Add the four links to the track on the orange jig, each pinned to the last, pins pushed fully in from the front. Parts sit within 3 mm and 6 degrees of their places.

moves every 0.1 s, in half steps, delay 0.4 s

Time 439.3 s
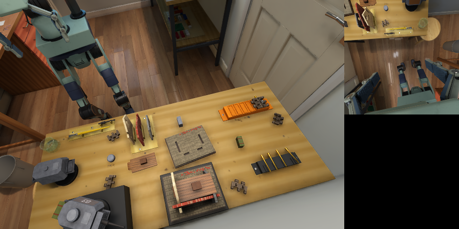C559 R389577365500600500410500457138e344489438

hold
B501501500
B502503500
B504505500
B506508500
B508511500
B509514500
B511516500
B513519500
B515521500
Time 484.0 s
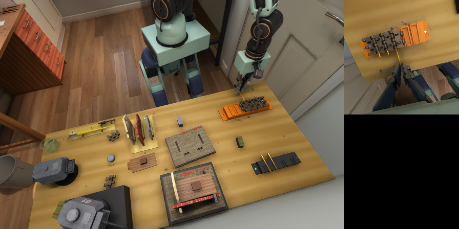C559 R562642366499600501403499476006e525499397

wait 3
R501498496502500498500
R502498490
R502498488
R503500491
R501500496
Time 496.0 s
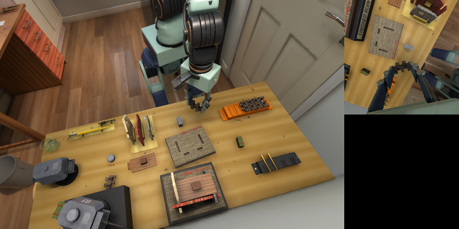C559 R519624335499600500426500567049e507493397

R604522519500544498500
R581530516500534498500
R554536510500524498500
R527532504500512498500
R510522501
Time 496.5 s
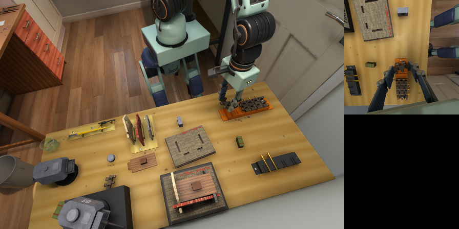C559 R545629340500600500458500591049e519497396

R500512500
hold
hold
R500500500
hold
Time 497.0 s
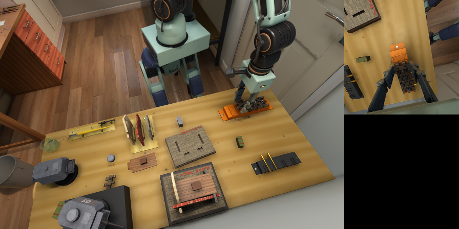C559 R559637343500600500476500597049e530502394

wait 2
R500506500502502500500
R500512498504502499500
R500514498
R500514500
R498512500
R498510500500500500510
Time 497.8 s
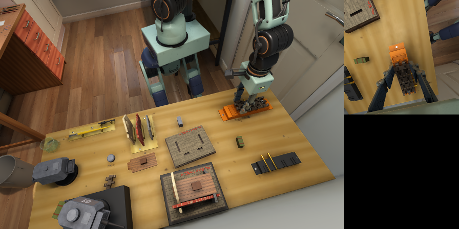C559 R559639343500600502476499597049e531503393

hold
hold
hold
hold
hold
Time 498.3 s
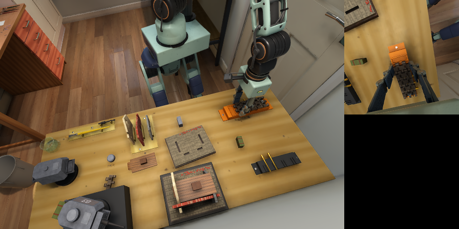C559 R558642343501600502476498597056e532504391

R502486500
R502472498500498500500
R502464486500486498500
R506466471500472500466
R511478450500454500500
R515494435500438500500
R513502425498432500500
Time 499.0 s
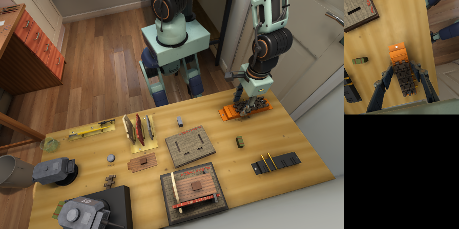C559 R559638342501600502475499597059e530503393

R515504425498430498500
R517504427498430498500
R515506425498430500500
R515506425498428500500
R515508425500428498500
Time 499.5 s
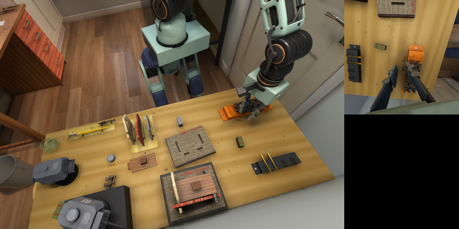C559 R562634328500600501435499576025e529506385

R515508425500430498500
R516510429498434500500
R514514443498446500500
R510518458498460498500
R502518475498478498500
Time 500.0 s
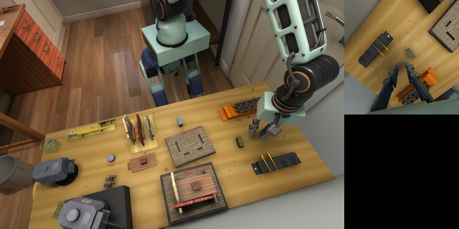C559 R566635308500600501402500520025e529516370

R501516492498490500500
R502510498
R502504500
hold
hold
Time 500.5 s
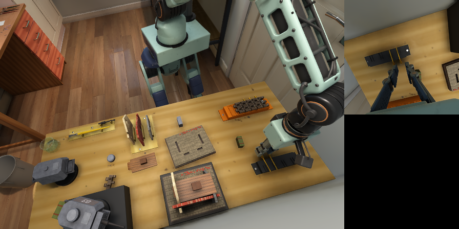C559 R569639294500600500403500476025e529527359

R500500500
hold
hold
R500506500500500500489
R500510500
R500514500
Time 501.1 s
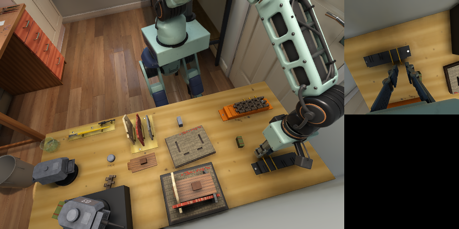C559 R569641294500600500403500475025e529527359

R500516500
R498514500
R500510500
hold
hold
R500500500500500500485
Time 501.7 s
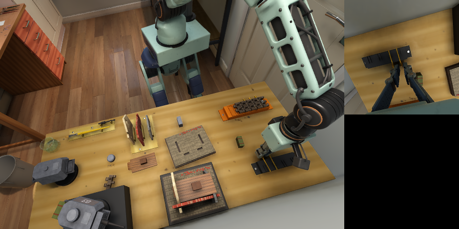C559 R569644294500600500403500475014e530529358

hold
hold
hold
hold
hold
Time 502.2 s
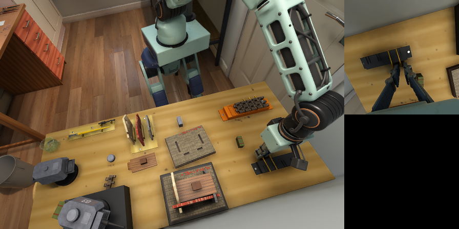C559 R569645294500600500403500475014e530529358

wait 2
R500486500
R499472506
R495464531
R488466558502500500500
R486472583
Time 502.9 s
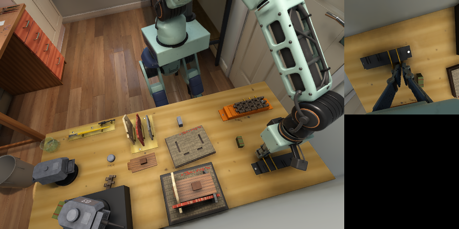C559 R569645294500600500403500475006e530530358

R484482597
R483488604
R483488604502502500500
R483490602
R483492602504500501500
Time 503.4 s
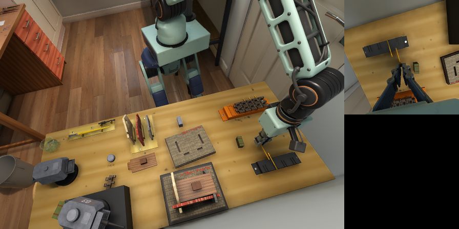C559 R567637305500600500403500475006e527518366

R483494602
R483498602
R483500602
R482500600502502500500
R485502587
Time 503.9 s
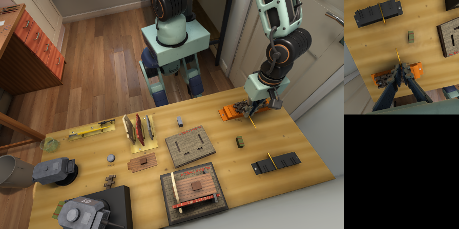C559 R562634333500600500403500475006e522504383

R488508570
R494524543
R497536519
R499534504
R500522500502500500500
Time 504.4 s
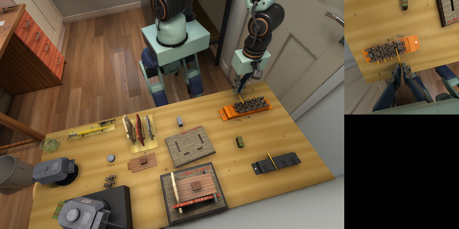C559 R556634362500600501403501476006e516495398

R500510500
hold
hold
hold
hold
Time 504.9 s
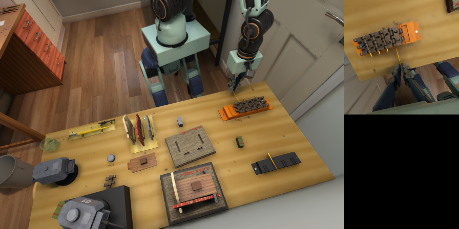C559 R556641366500600502403500476006e520497395

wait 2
R501500494
R502500490
R502500488
R502500490
R501500494498500502500
hold
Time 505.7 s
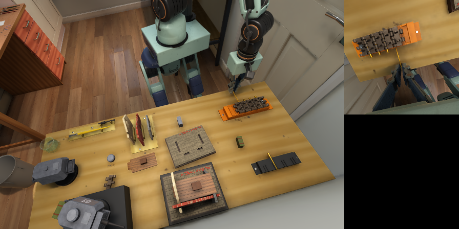C559 R556642365500600502403501476006e520498395

hold
hold
R503500491
R505500479500500498500
R507500467498500498500
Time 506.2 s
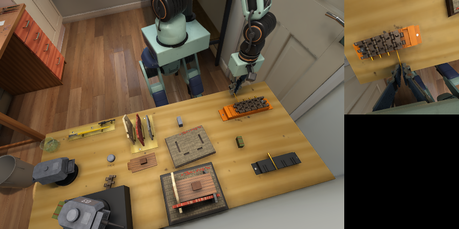C559 R556642363499600501403500476006e521498394

R508498460
R509498464498500500500
R508500471
R505500479
R502500488
R501500494
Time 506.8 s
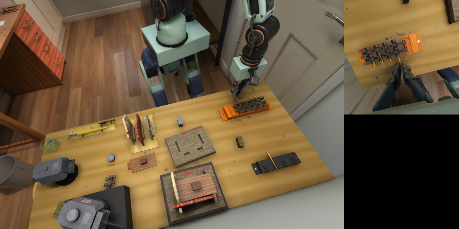C559 R558642357500600501403500476006e521500391

hold
hold
R500500500
R500500500498500500510
R500500500500500500506
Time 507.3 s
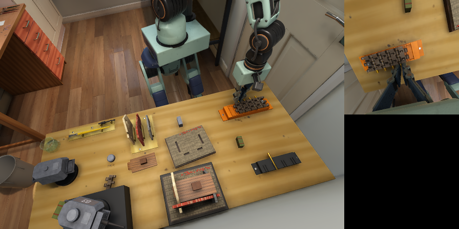C559 R559642353500600501403500476006e522501389

R500500502
hold
hold
hold
R500486500
R496470499
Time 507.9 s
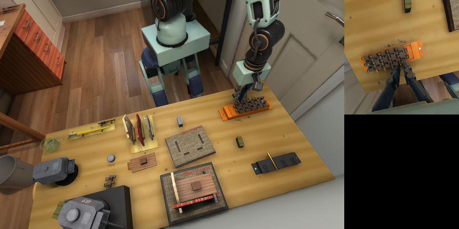C559 R559642353500600500403500476013e522501389

R478458487
R455458472500504500527
R431466456500506500500
R415474446500506500500
R407478443500506500500
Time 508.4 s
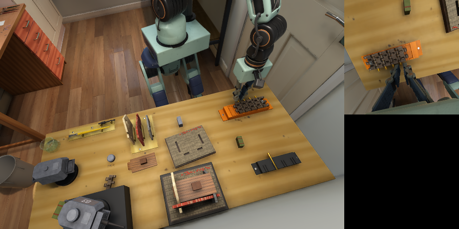C559 R558637352500600500403500476013e521499391

R407480443500506500500
R406480441500506502500
R406480441500506502500
R406480441498506502500
R407480443498506500500
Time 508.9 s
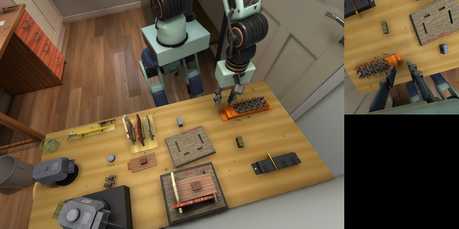C559 R535629338501600500402501481040e507495391

R407480443500506500500
R409480443500506502500
R406480441500508502500
R406478441498508502500
R407480443498506502500
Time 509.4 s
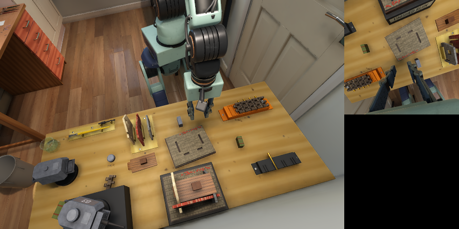C559 R513623323501600500401501486040e501495388

R409480445500506500500
R420484449500506500500
R431488456
R449494467498502502500
R455502472498504502500
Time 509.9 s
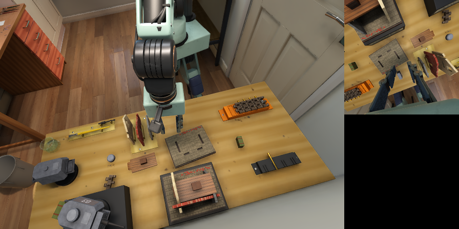C559 R488618307500600500400500492040e494499380

R444512466498504500500
R426520454500506500500
R413528446500506500500
R411528443498506500500
R407528443498506500500
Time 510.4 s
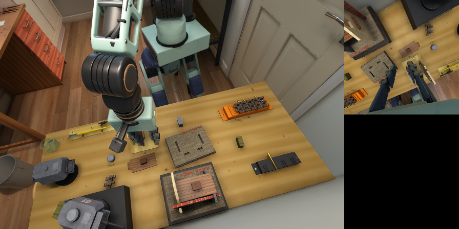C559 R471616296500600500400500496040e488504372

R409528445498506502500
R413534444498506502500
R420542449498506500500
R442554464
R467558481
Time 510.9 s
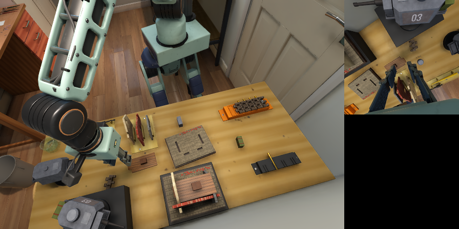C559 R448623281501600501400501502040e478517357

R489544492498500502500
R497526496
R500512498
hold
R500502502
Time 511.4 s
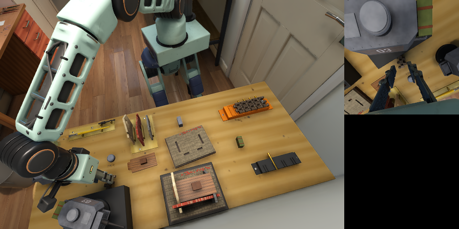C559 R432636271501600501400501505040e466536346

hold
hold
hold
hold
R502508500500500500475
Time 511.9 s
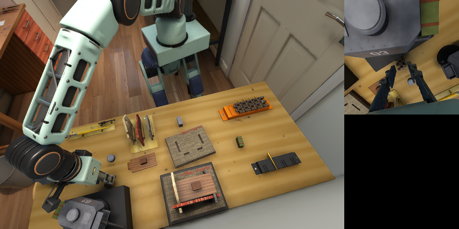C559 R432639271500600500400500505040e466538346

R504518499
R504526499
R502528500
R500522500
R500512500
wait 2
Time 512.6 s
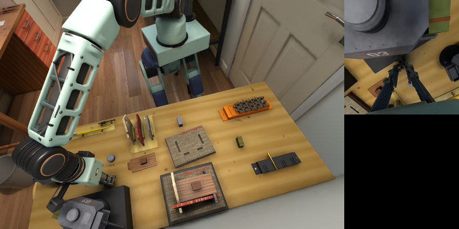C559 R433643271500600500400500505015e466540345

R500500500500500500485
hold
hold
hold
hold
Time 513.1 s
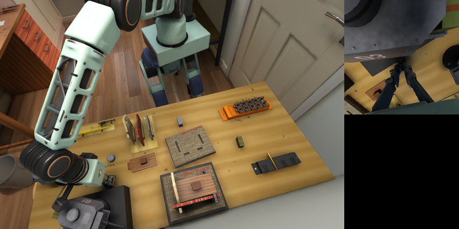C559 R433645271500600500400500505014e466541344

hold
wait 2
R500486500
R500468500
R502438500
R507416503
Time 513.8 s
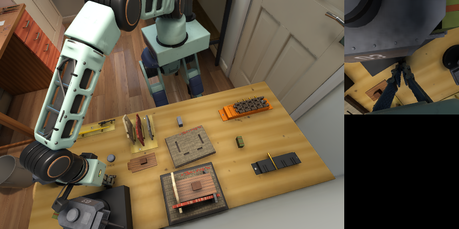C559 R433645271500600500400500505007e466541344

R524408515
R547420527500498500500
R568440538502494500500
R584460546502494500500
R591470551502494500500
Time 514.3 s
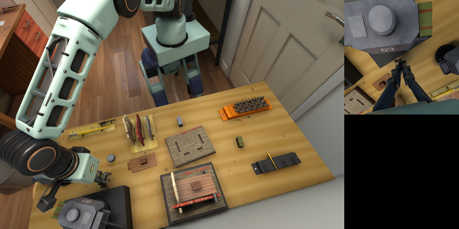C559 R435628272500600500400500505007e469531349

R591472551502494500500
R591476551502492498500
R593480551502494498500
R593486551502494500500
R593494553502494500500
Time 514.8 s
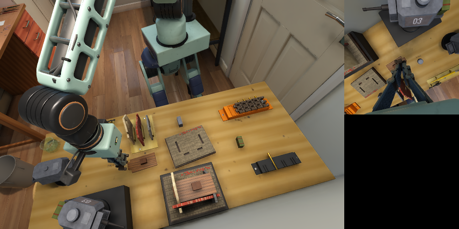C559 R456617285499600499400499500007e481512362

R595504553502492498500
R595510553500492498500
R593514551500494500500
R591518553502494500500
R591520551502494500500
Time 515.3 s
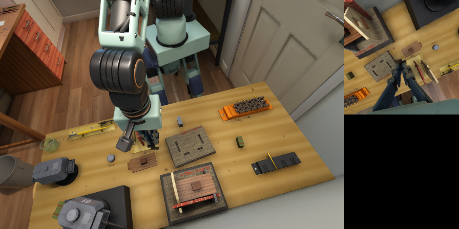C559 R482614300500600500400500493007e491501375

R593520551502494498500
R593518551500492498500
R593520553500492500500
R593520553500494500500
R593520551502494498500
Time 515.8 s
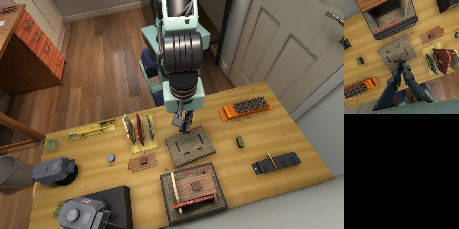C559 R506619314500600500401500487007e499497384

R591518551502494498500
R591520551500494500500
R593520553500492500500
R586522550
R566530539500496498500
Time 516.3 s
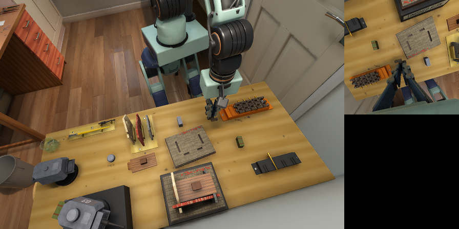C559 R531625329500600500402500481007e506496389

R546536525500496498500
R522530511
R507520503
R500510500
R498504500
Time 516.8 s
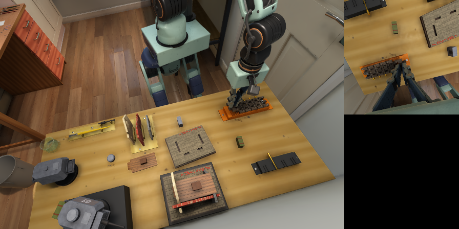C559 R550631340499600500403499476007e514497390

hold
hold
hold
hold
hold
R500504498502500500500
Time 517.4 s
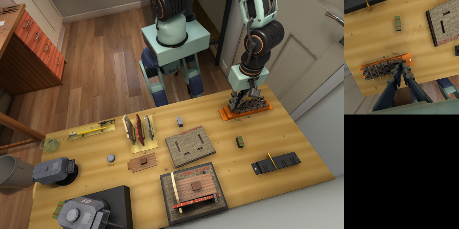C559 R552635341500600500403500476007e517499387

R500510498504500497500
R500514498
R500514500
R502512500
R500510500500500500510
R500504500500500500507
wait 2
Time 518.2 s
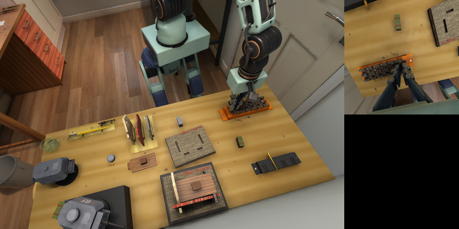C559 R552638341501600501403501476007e517501384

hold
hold
hold
hold
R500486500
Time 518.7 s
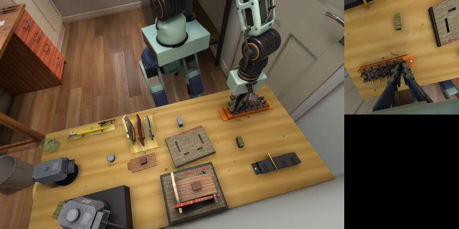C559 R552639341501600501403501476007e518501384

R501472496
R511470478
R522476456500500500512
R536492430
R545504410
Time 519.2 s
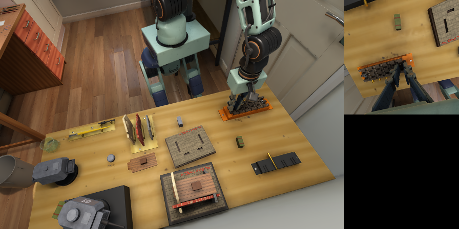C559 R552636341501600501403501476014e516500386

R550512402498500502500
R552512401
R552512401
R548512402
R542516415
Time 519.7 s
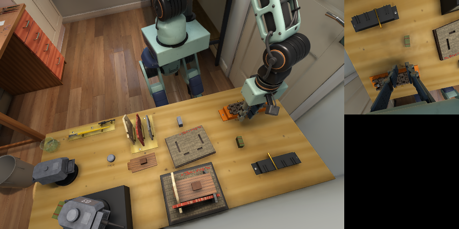C559 R560634324501600502403501476026e520505379

R535520434496500499500
R521520463
R510518484
R503512495
hold
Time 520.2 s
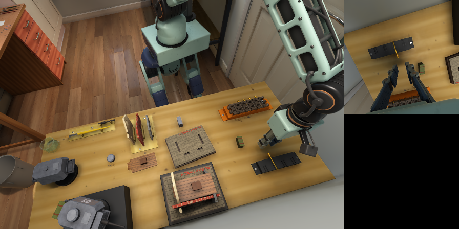C559 R574638298500600501403500476026e531527361

hold
hold
hold
hold
hold
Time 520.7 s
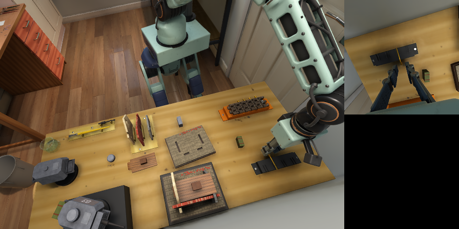C559 R576641296500600500403500476026e532529360

R500506500500500500490
R500512500
R500514500
R500514500
R500512500
R500510500
hold
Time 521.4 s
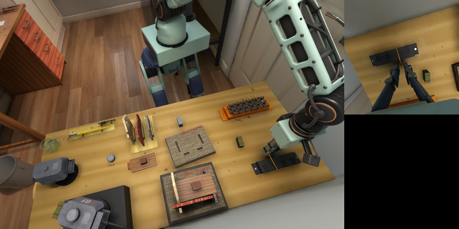C559 R576643296500600500403500476016e532530360

hold
R500500500500500500484
hold
hold
hold
